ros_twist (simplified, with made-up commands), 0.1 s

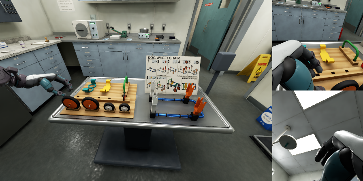R 599 -557 308, 57 81 13, 0 -16 99, 50, tips 22 23 153, 30 93 155, 6 93 155. L 714 439 162, 4 -63 -78, -100 -2 -3, 34, tips 21 -31 153, 34 -85 154, 9 -85 154. Base. Head 3 36. Camera 262 5 511, 81 4 -59, 5 -100 0

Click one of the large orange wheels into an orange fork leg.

right_twist: {linear: {x: 0.000, y: 0.000, z: 0.000}, angular: {x: 0.00, y: 0.00, z: 0.00}}
right_gripper: {position: 0.051}
right_thumb: {thumb_x: 0.000, thumb_y: 0.000, thumb_z: 0.000}
right_index: {index_x: 0.000, index_y: 0.000, index_z: 0.000}
right_middle: {middle_x: 0.000, middle_y: 0.000, middle_z: 0.000}
left_twist: {linear: {x: 0.004, y: 0.118, z: -0.036}, angular: {x: 0.00, y: 0.00, z: 0.00}}
left_gripper: {position: 0.034}
left_thumb: {thumb_x: 0.000, thumb_y: 0.000, thumb_z: 0.000}
left_index: {index_x: 0.000, index_y: 0.000, index_z: 0.000}
left_middle: {middle_x: 0.000, middle_y: 0.000, middle_z: 0.000}
cmd_vel: {linear: {x: 0.000, y: 0.000}, angular: {z: 0.00}}
head: {pan: 0.00, tilt: 0.00}
